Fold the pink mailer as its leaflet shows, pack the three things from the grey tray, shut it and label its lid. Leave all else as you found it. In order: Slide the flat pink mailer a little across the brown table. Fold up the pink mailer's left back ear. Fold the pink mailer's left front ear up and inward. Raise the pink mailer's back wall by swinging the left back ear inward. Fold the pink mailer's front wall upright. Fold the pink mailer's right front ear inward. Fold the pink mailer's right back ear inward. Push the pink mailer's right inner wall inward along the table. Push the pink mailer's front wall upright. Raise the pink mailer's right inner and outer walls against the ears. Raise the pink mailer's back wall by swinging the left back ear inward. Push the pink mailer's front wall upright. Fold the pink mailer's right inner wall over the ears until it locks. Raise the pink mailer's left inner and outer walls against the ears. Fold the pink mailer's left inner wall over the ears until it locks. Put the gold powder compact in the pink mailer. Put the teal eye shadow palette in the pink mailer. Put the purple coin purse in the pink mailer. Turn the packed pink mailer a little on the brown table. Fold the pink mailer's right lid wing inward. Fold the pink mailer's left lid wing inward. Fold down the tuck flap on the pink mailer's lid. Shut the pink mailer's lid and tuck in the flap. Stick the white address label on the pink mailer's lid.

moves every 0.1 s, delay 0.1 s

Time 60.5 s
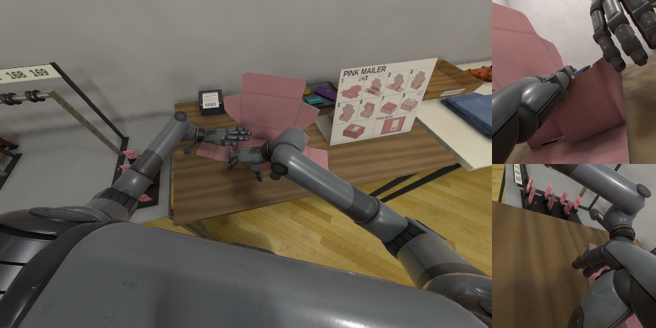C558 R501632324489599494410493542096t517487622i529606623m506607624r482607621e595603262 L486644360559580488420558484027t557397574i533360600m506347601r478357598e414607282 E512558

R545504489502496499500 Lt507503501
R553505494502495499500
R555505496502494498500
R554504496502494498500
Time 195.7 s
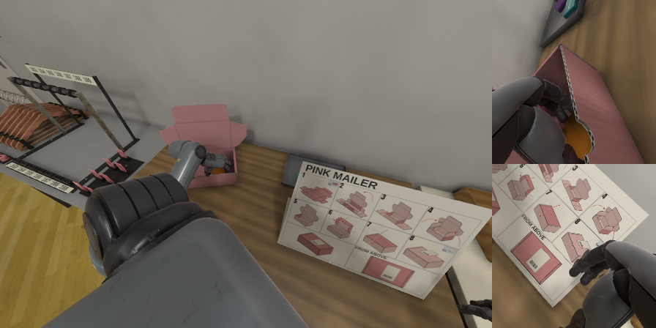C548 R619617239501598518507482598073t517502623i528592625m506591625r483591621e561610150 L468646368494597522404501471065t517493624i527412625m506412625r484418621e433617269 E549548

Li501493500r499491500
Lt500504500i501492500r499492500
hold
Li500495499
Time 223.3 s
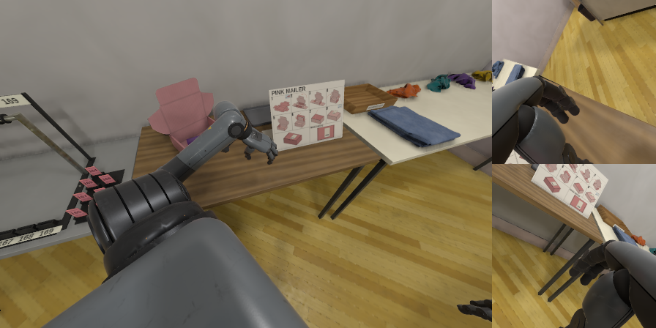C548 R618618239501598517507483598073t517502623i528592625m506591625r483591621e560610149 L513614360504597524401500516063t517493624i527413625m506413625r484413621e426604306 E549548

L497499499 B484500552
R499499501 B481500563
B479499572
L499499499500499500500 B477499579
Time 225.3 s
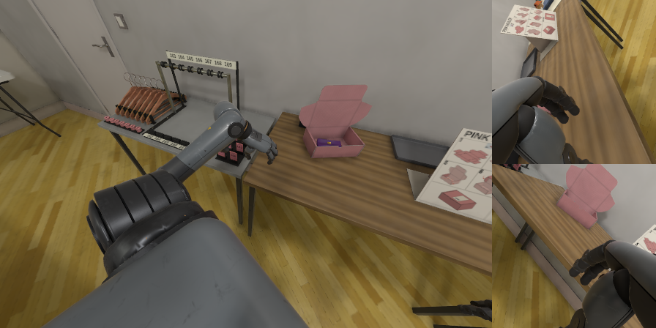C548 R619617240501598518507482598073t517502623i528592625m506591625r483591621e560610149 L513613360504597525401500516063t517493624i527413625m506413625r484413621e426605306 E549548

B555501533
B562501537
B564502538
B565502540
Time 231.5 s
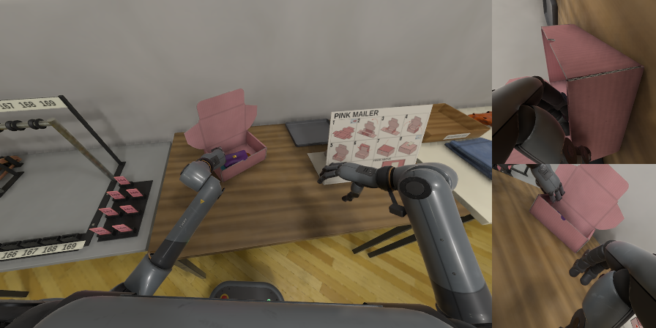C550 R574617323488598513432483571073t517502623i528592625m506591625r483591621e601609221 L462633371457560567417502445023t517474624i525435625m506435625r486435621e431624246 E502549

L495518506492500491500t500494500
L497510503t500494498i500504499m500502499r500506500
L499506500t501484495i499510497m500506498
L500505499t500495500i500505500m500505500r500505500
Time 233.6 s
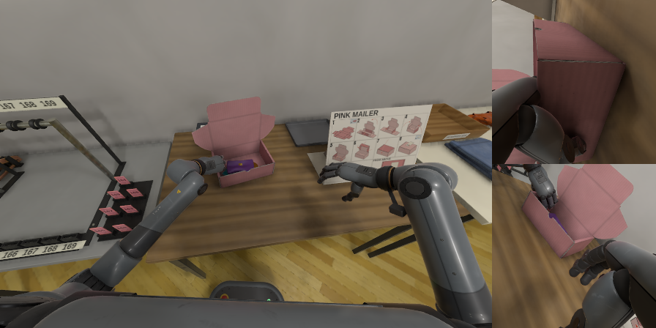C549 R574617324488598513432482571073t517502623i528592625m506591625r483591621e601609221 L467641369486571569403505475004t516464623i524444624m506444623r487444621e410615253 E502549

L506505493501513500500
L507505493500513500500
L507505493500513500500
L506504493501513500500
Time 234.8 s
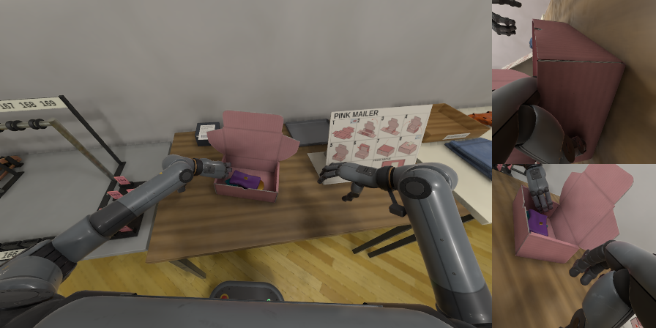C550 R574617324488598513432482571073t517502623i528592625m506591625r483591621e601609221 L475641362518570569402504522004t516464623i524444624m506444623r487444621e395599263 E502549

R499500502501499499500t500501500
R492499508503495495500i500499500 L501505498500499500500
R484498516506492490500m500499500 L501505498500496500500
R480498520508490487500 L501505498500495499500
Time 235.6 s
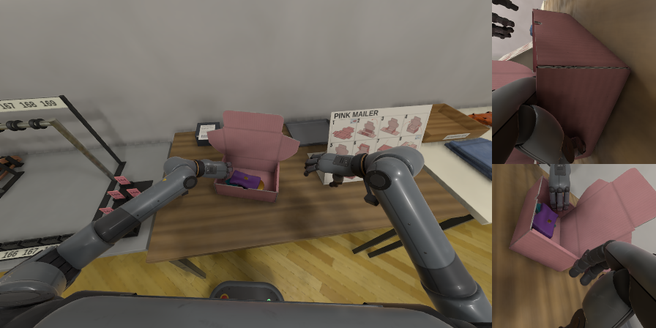C549 R564616335507596528416491553071t517503623i528590625m506590625r484590621e605607233 L476641363512570570401505512004t515464623i524445623m506444623r487443621e397602261 E502549

R486499515512488491500t500501500i500499500m500499500r500499500 L500505499499494500500
R488499513512489493500 L500505499499496500500
R491500511513489494500r500499500
R493500509514488495500t500504500i500497500m500499500
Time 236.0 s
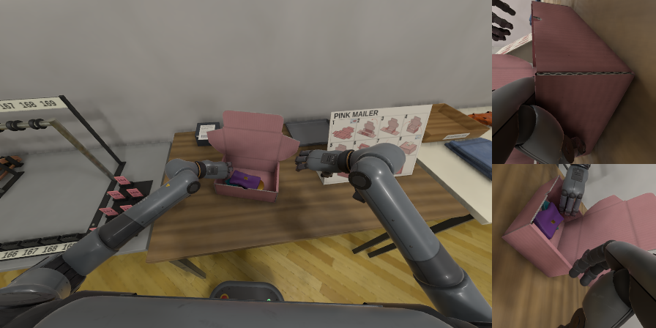C549 R559615341513588546407494537068t517505624i527590625m506590625r484590621e606606237 L476641363508570571400505506004t515465623i524446623m506443623r486442621e399605258 E502549

R495500507514488496500t500501500i500499500r500499500
R496501506514488497500t500503500
R497501506514489498500t500499500i500499500m500499500r500499500
R498501505515489498500i500499500m500499500r500499500
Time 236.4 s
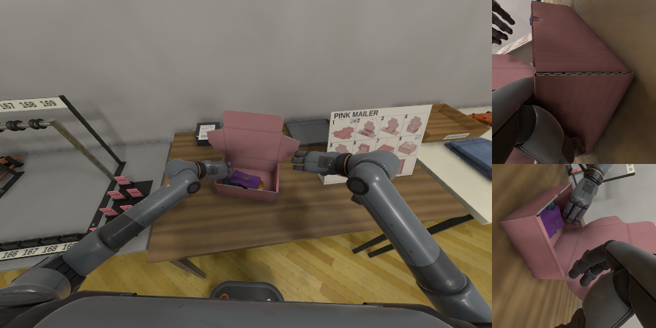C549 R556615345508576565402494518065t517507624i527588625m506589625r484589621e607606234 L476641363508570571400505506004t515465623i524446623m506443623r486442621e399605258 E502549

R499501504515488499500t500499500m500498500r500499500e500499488
R500501505514488499500m500499500r500499500 Lt509469485i499514494
R499501505514488499500t500501500i500499500m500499500r500499500
R499502505514488498500t500505500
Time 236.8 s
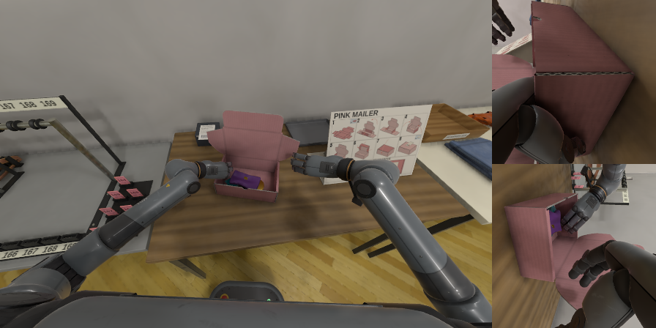C549 R556614348496560580400494500065t517506624i527587625m506587625r484588621e607605230 L475641363508569572400505506004t515465623i524446623m506443623r486442621e399605258 E502549

R499502505515488498500t500501500m500499500r500499500
R499501506515488499500t500504500i500499500
R499501505513489499500t500499500
R500501504508493499500
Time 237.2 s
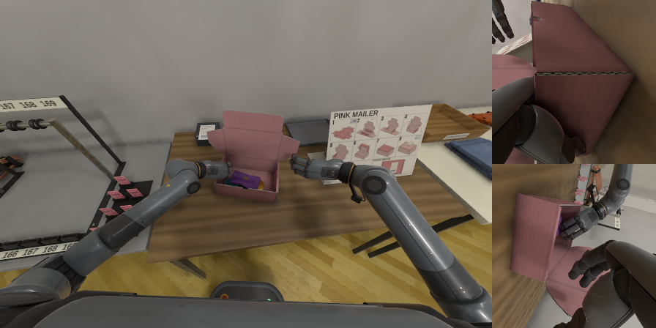C549 R555614350482542589402498481061t517509624i527586625m506587625r484587621e608604228 L476641363508569571400505506004t516465623i524446623m506443623r486442621e399605258 E502549

hold
hold
hold
L500505500499496500500
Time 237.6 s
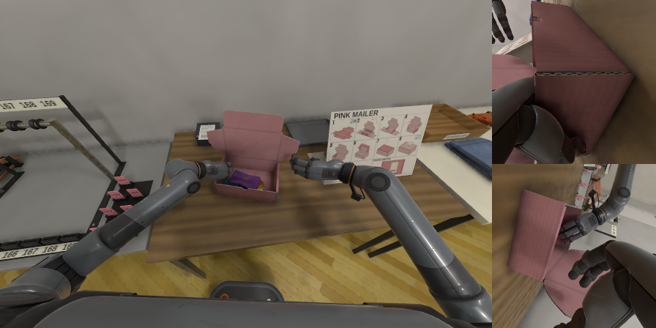C549 R555614350479538590403500477062t517508624i527586625m506587625r484587621e608604229 L476641363508570571400505506004t516465623i524446623m506443623r486442621e399605258 E502549

L501505500499493500500
L501504500498493500500
L501503501498493499500
L501503501499492499500t509468485r501508497
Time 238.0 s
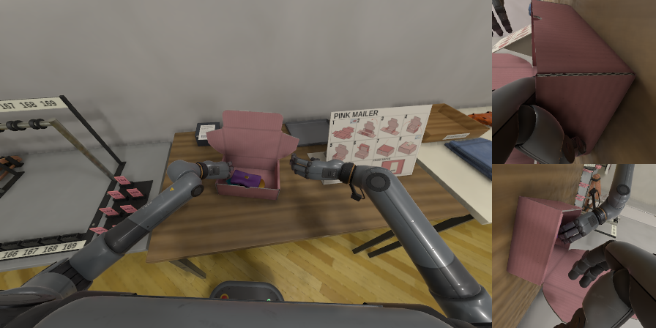C549 R555614350479538590403500477062t517508624i527586625m506587625r484587621e608604229 L476641363502570571400504499004t516465623i524446623m506443623r486442621e402608256 E502549

L500502501499492500500
L500502501499495500500
hold
hold
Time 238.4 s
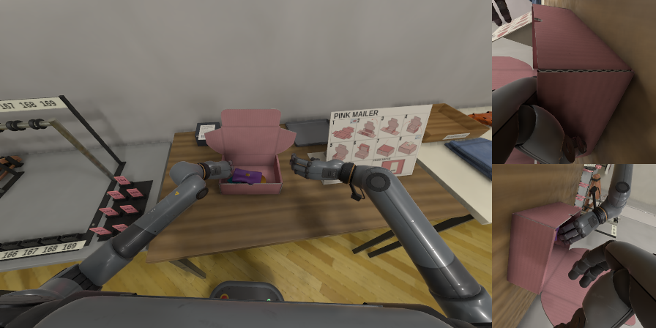C549 R555614350479538590403500477062t517508624i527586625m506587625r484587621e608604229 L476641363497570571401505491004t516465623i524445623m506443623r486442621e406612254 E502549

hold
R496500507501497500500 L499503500500500500500
R492500513501494500500 L498504500500502500500
R490500517500493500500 L498505501499503499500
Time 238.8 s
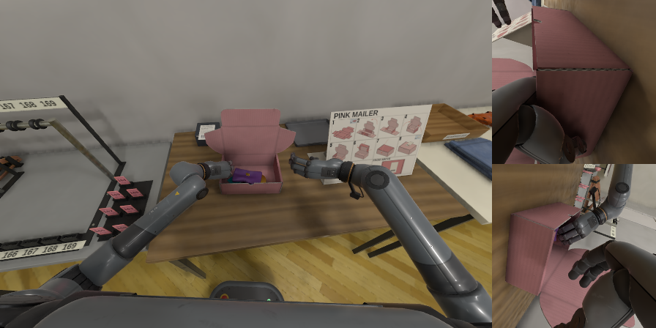C549 R553614352476537590403500474062t517508624i527586625m506587625r484587621e608605230 L476641363497570572400504492004t516465623i524445624m506443623r486443621e406612254 E502549

R491500516500494500500 L498506501499503499500
R494500510 L498507501499503500500
L498508501499503500500
L497508501499502500500
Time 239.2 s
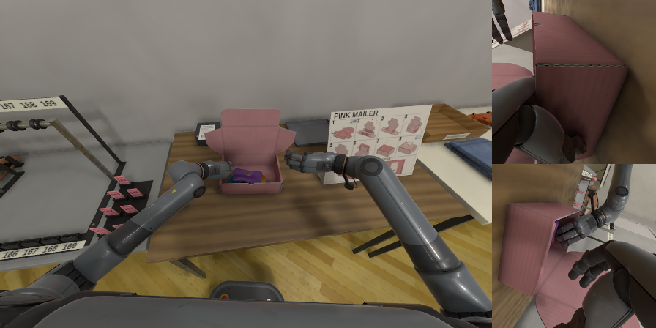C549 R550614357470537588405500468062t517508624i527586625m506587625r484587621e607605239 L476641363501570572400505497004t517464623i524445624m506444623r487443621e403610256 E502549

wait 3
L498508501
R499501502
R499502503
hold
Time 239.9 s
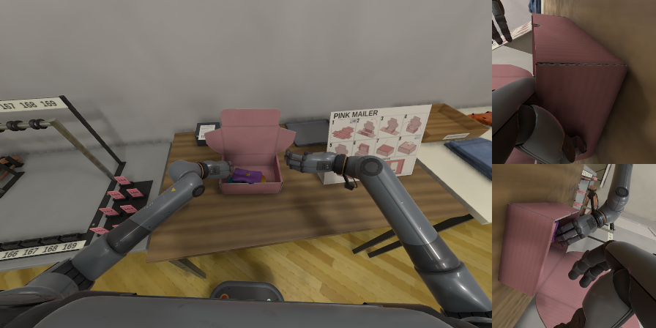C549 R550614357470537588405500468062t517508624i527586625m506587625r484587621e607605239 L476641363502570571400504498004t517464623i524445624m506444623r487444621e402609257 E502549

hold
hold
R498502520500494500500
R496503539500488500500
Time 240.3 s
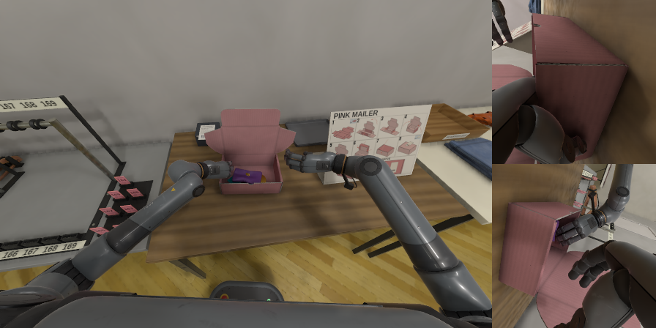C549 R550615358469537588406500467062t517508624i527586625m506587625r484587621e607605240 L476641363502570571400504498004t517464623i524445624m506444623r487443621e402609257 E502549

R494503552501485500500
R491502550501486501500
R480501529501495501500
R471501507500506500500
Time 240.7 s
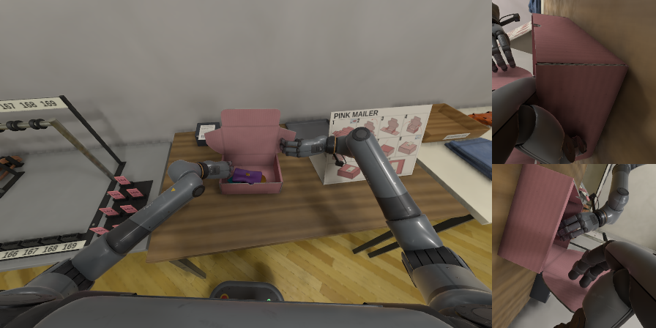C549 R546615377452534581414500449062t517508624i527586625m506587625r484587621e601603264 L476641363502570571400505498004t517464623i524445624m506444623r487444621e402609256 E502549

R477501494500514499500
R488501491500518499500
R494502490499520500500
R494502491499520500500
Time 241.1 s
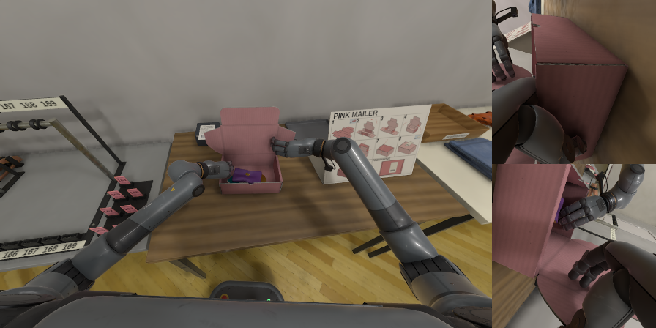C549 R539615376470535589405501468065t517505623i527586625m506587625r484587621e599606260 L476641363502570571400504498004t517465623i524445624m506444623r487444621e402609257 E502549

R494501492500519500500
R494500492501519501500t500504501
R492500491501518501500
R489500489500516500500t501505501r500499500
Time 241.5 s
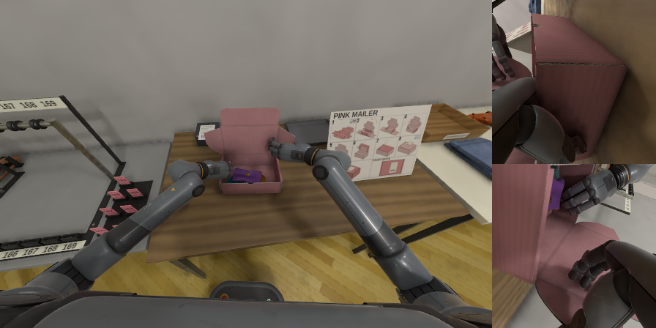C549 R538615372495535594400500494064t516505624i527586625m506587625r484587621e596612250 L476641363502570571400505498004t517464623i524445624m506444623r487444621e402609257 E502549

R479499484500507500500m500499500r500495500
R470499480500497500500t501509500i500497500m500497500e487508488
R470501482500488500500t501516499i500493499m500496499r500496500e508497498
R473502488499483500500t501518498i499492499m500495499r500498500e522488510
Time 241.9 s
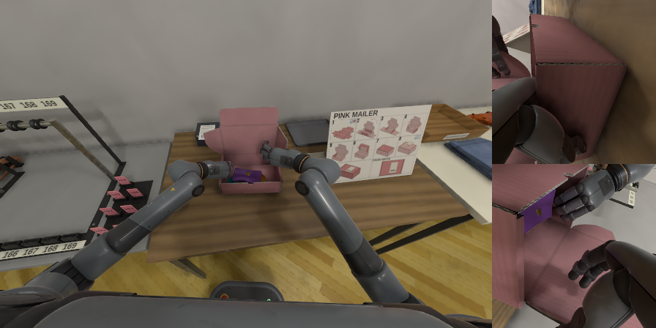C549 R529614364499534594400500499060t517508624i527585625m506585625r484582621e585619243 L476641363502570571400505498004t517464623i524445624m506444623r487444621e402609257 E502549

R472501498499481500500t500497500i500503500m500502500r500504500
R469501508499483500500t500491500
R470501524500489500500t500488500
R476501532t500494500
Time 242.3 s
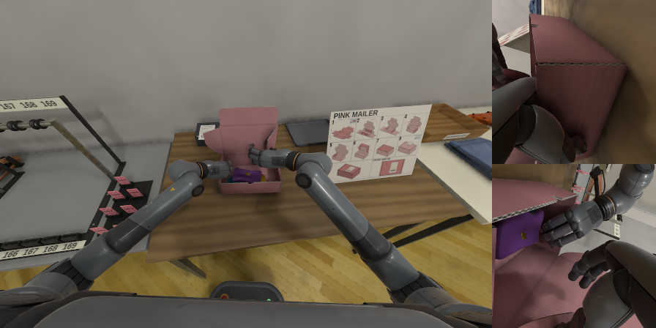C549 R516614365476535591403501475062t517507624i527585625m506585625r484585621e593613252 L475641363502570571400505498004t517464623i524445624m506444623r487444621e402609257 E502549

R493501510499500500500
R513501481499503500500t500502500e505506475
R529501474500508500500t501503500
R536501483500512500500t500502500i500498500m500498500r500498500
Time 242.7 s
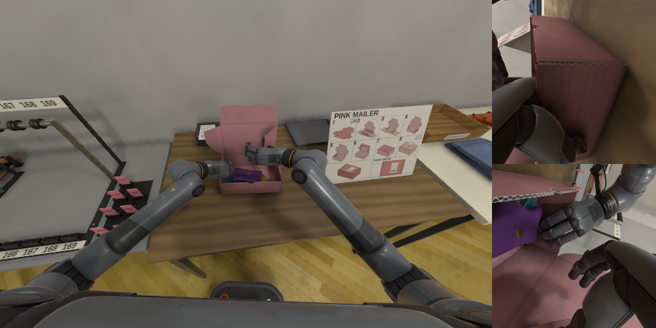C549 R516614365478535591403500477066t517503623i527586625m506586625r484586621e592613256 L476641363502570571400505498004t517464623i524445624m506444623r487444621e402609257 E502549

R533503490498511500500t500502500i500500499m500499500
R526506492497507500500t500508500i500496500m500498500r500496500
R521508492496504499500t501519499i499491499m500495499
R518509492495503499500t500504500i499495500m500495500r500496500e504499486
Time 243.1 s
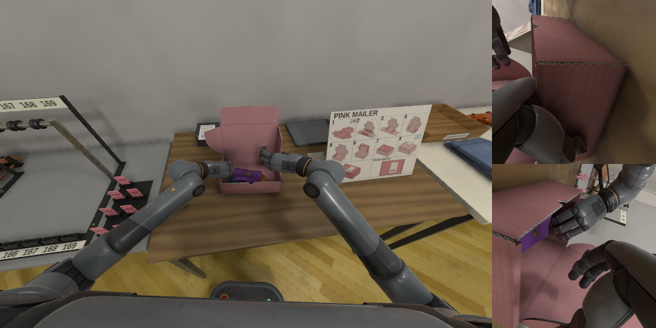C549 R529616359490538592401500489060t517508623i527584624m506584625r484583621e594615243 L476641363502570571400504498004t517464623i524445624m506444623r487444621e402609257 E502549

R515511493494503499500t500503500i500497500m500495500r500496500
R512514496494503500500t500504500i500497500r500495500
R507517501494501500500t500501500i500498500r500498500
R502520506493500499500t500503500i500498500m500499500r500495500 Lt505476490i499511495m500505498r500505498
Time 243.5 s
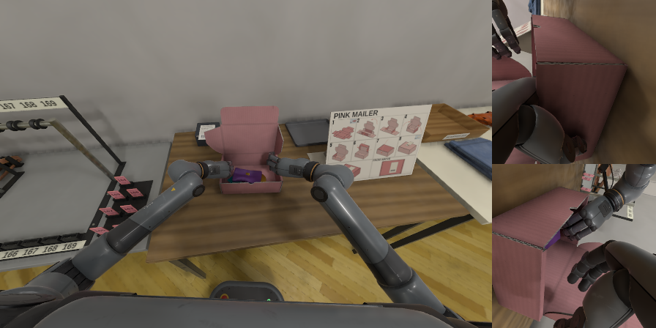C549 R535621356494545589400500493045t517516623i526578624m506579624r485578621e596614238 L476641363501570571400504498004t517464623i524445624m506444623r487444621e402609257 E502549

R498521509493500499500t500513498i499492499m500495499 L499507500t502491498i500504499m500502500r500502499
R496520510493500500500t500504500i500496500m500495500r500495500 L498506500t500501500i500499500m500499500r500499500
R497518509493500500500t500503500i500496500r500496500 L498505500i500499500m500499500r500499500
R498516508493500501500t500501501i500498501m500496501r500495500 L498503500t501499500i500501500m500500499r500501500
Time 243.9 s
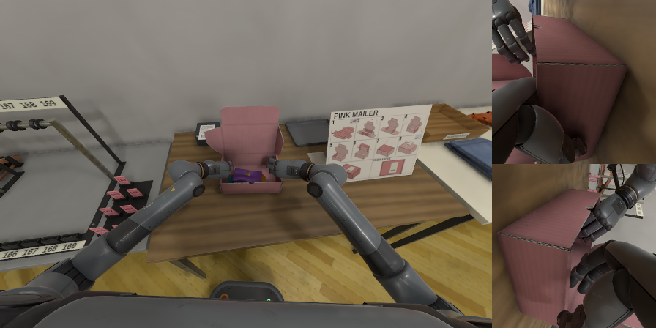C549 R535630359494554584400500493033t517524623i526572624m506575624r485574621e596614242 L476641363502570571400505498006t516466623i524444624m506443624r487443621e402609256 E502549

R499514507492500501500i500497501m500496501r500495500 L498499499499501500500t501499500i500500499m500500499r500500499
R499512507492500501500i500496500m500495500r500495500 L498493497497501501500t501502500i500497500m500496500r500496500
R499511506493500501500t500504500i500495500m500494500r500496500 L499478493492501502500t501507500i501490500m500490501r499491500
R500510505493500501500t500505499i500496499m500498499r500495500e496500511 L501464488487501503500t500508499i501489500r499490500
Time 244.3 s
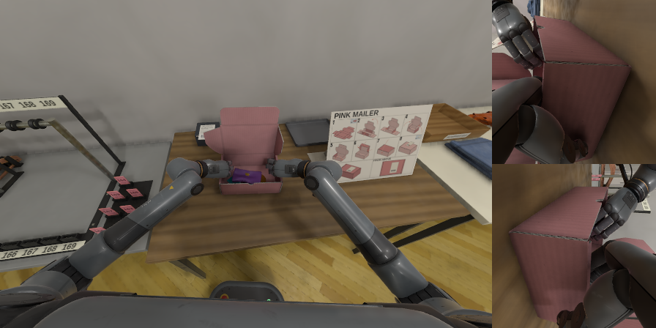C550 R535636362493563578400498493028t517525624i526569625m506570625r486568621e595613246 L475639361501573568400503498010t517468623i525441624m506441623r486441620e401608257 E502549

R501511505492500501500t501515496i499491498m500496498e496500511 L500459486484502504500t500505500i501492501m500495501r499494500
R501511505493500501500t500503500i500497500m500496500r500496500 L497462487484504505500t500501500i500497500
R500509503495500501500t499500501i500498501r500496500 L491470491485508504500i500501500e492479522
R500507501t499497502i500499501m500497501r500495500 L485479495488512501500i500501500
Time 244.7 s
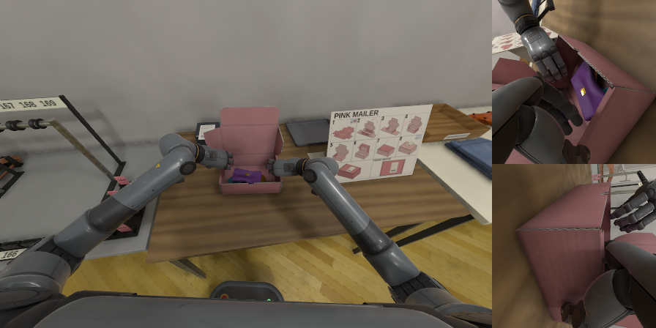C550 R535641364492570571400495494013t518534622i525562624m506565624r486563621e594613251 L475624355499586551400497503024t517474623i525432624m506434625r486433621e397600266 E502549

R500506500t499501501i500496500m500495500r500496500 L482484497490515500500
R500506500t500504500i500495500m500495500r500495500 L480486498494516499500
R500508500t500505500i500496500m500495500r500499500 L481489499502512497500
R501509500t500505500i500496500m500495500r500501500 L484493500510507496500
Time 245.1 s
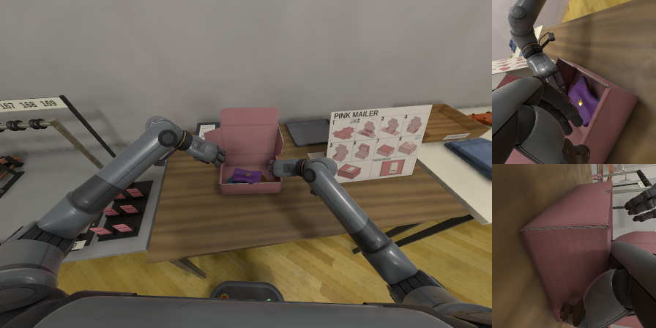C549 R535642364492571570400495494009t517533624i525559625m506560625r486559621e594613252 L467617354509591541403499525023t517473623i525433624m506434625r486433621e394592272 E502549

R501509500t500499500i500495500m500495500 L488497500515504495500
Rt501503499i500498499m500499499r500499500 L491499501517502495500
Rt502516494i499492496m500496497r500497499 L492500501517500495500
Rt504529488i499486494m500493496r500496498 L492499501517500495500
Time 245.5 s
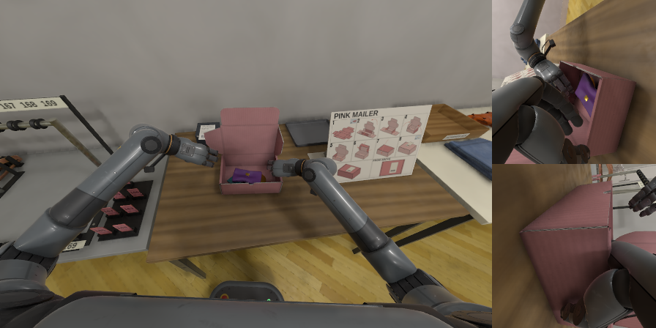C549 R534643364492572569400494494006t516534624i524557625m506557625r486559621e594613253 L463615354518579559404500529023t517473623i525433624m506434625r486433621e390594262 E502549

Rt505534483i499483492m500490495r500495498 L492499501517500495500
Rt505533484 L492500501517500495500
R501508500i499483492 L492501501517500495500
L493500502517500494500
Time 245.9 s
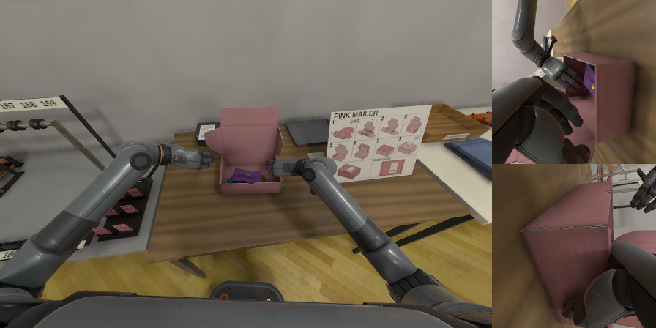C549 R535643364492572569400495494003t516537623i524556624m506557624r486558621e594613253 L459614355523560577404499529023t517473623i525433624m506434625r486433621e389598250 E502549

L492500502517500495500
L492501502516500495500
L495501501510500497500
hold
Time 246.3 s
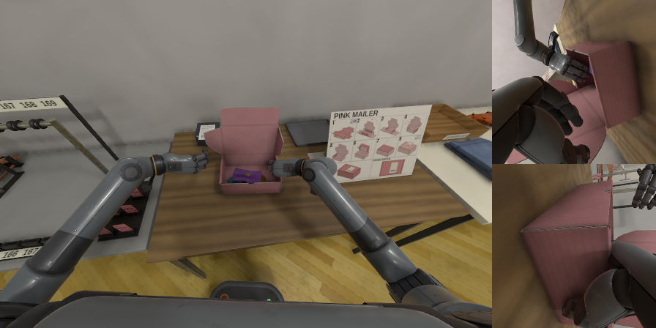C549 R535643364492572569400495494003t516537623i524556624m506557624r486558621e594613253 L456613355527538588404500529023t517473623i525433624m506434625r486433621e392602239 E502549

hold
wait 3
L501501502
hold
hold
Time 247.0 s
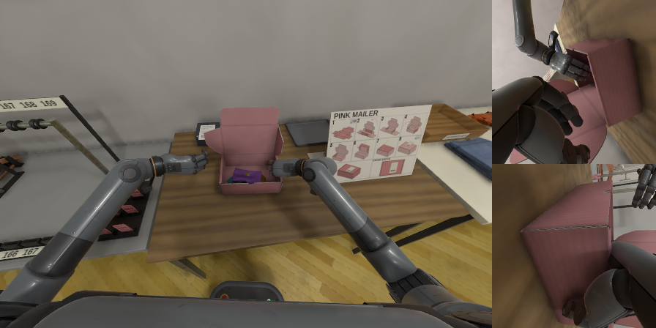C549 R535643364492572569400495494003t516537623i524556624m506557624r486558621e593613253 L456613355527537589404500529023t517473623i525433624m506434625r486433621e393603238 E502549

hold
Rt507532485 L501501505t500502500i500498500m500497500r500498500
L502501508500502500500t500503500i500497500m500496500r500497500
L503501510500503500500t500505500i500496500m500495500r500496500
L503500511500503500500t500503500m500497500
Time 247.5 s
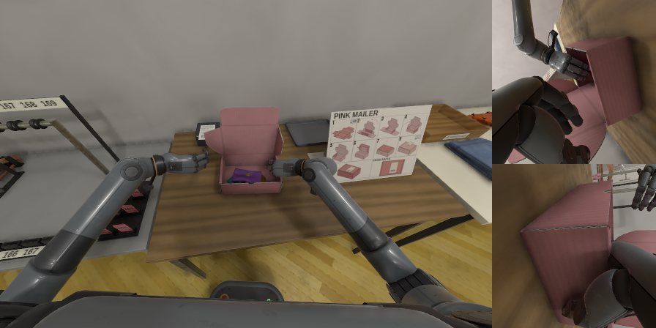C549 R535643364492572569400495494003t516537623i524556624m506557624r486558621e593613253 L456613357528537589405500530026t517475623i525432624m506432625r485432621e393603240 E502549

L503501512500502500500t500505500i500496500m500496500r500495500
L503501512501503500500t500502500r500497500
L504501513501504500500t500505500i500495500m500495500r500495500
L504501514500503500500t500502500i500498500m500498500r500498500
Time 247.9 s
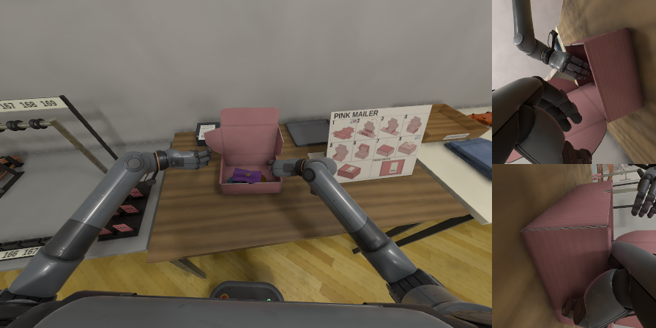C549 R535643364492572569400495494003t516537623i524556624m506557624r486558621e594613253 L457613361532536588406500534035t517479623i526427625m506427625r485427621e394604246 E502549

L504501514500503500500t500506500i500495500m500495500r500495500
L504501514500503500500t500503500i500498500m500498500r500498500
L504501514500504500500t500506500i501494500m500494500r500494500
L504501513501504500500t500502500i500498500m500498500r500498500
